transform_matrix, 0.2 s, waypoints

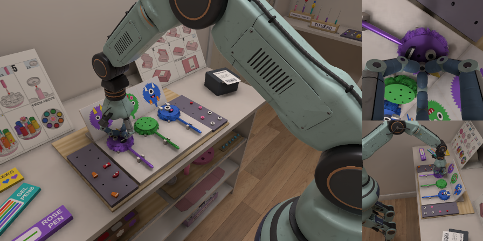R 562 5 58, -1 0 -100, 99 -12 -1, 10, tips 0 -14 132, 11 7 132, -11 6 133. Base. Camera 60 393 606, 44 -65 -62, -80 -59 4
matrix: 0.121 0.993 -0.007 0.562 0.993 -0.121 0.001 0.005 0.000 -0.007 -1.000 0.058; gripper: 0.010; thumb: 0.000 -0.014 0.132; index: 0.011 0.007 0.132; middle: -0.011 0.006 0.133
base: 0.000 0.000 0.000

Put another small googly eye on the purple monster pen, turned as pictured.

gripper: 0.008; middle: -0.011 0.006 0.132
